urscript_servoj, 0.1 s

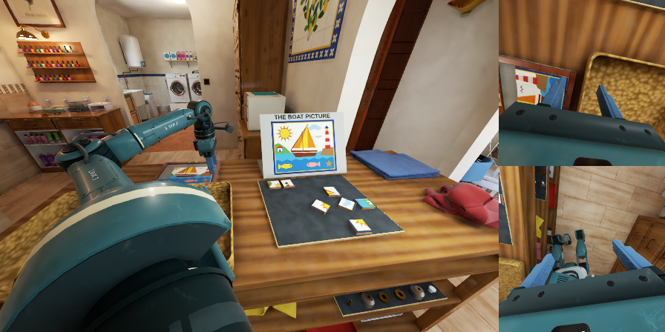R joints 161 37 -125 90 -38 106 -136, 357 -214 398, 0 0 -100, 0 -100 0, 110. L joints 90 110 -78 95 -85 97 -43, 263 612 126, 9 -4 -99, -48 -87 -1, 58. Torso joints 351. Base. Head 57 30. Camera 78 76 444, 47 73 -50, 84 -55 0
servoj([2.8145, 0.6418, -2.1733, 1.5764, -0.6574, 1.8551, -2.3789]) # right
rq_move(0) # right
servoj([1.5639, 1.9122, -1.3544, 1.6600, -1.4885, 1.6998, -0.7454]) # left
rq_move(120) # left
set_torso([0.351])
set_base([0.000, 0.000, 0.0000])
set_head([0.9942, 0.5229])

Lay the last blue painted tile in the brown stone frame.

servoj([2.8149, 0.6414, -2.1729, 1.5745, -0.6566, 1.8568, -2.3793]) # right
servoj([1.5631, 1.8090, -1.3536, 1.7198, -1.4721, 1.6638, -0.5812]) # left
